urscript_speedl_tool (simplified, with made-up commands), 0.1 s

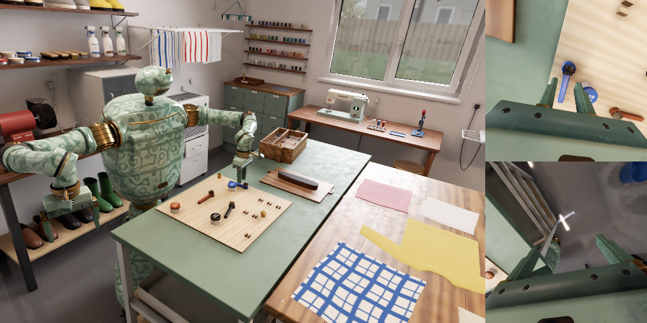R -444 582 720, 1 100 0, -77 0 -64, 110. L 42 704 1316, 0 100 -1, -49 -1 -87, 33. Base. Camera 757, 3 42 91, 100 -7 0

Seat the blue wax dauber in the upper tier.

right: speedl(in_tool([0.000, 0.000, 0.000, 0.00, 0.00, 0.00]), a=5)
right: rq_move(0)
left: speedl(in_tool([0.001, 0.001, 0.077, 0.00, 0.00, 0.00]), a=5)
left: rq_move(179)
set_base([0.000, 0.000, 0.00])
